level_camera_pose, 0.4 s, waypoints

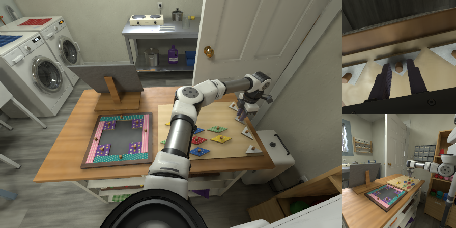R 374 574 508, 0 100 0, 6 0 -100, 26. Base. Camera 1428, 0 74 68, 100 0 0
R594643377500600500506500400026 B500500500

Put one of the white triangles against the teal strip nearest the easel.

R594644377500600500506500400000
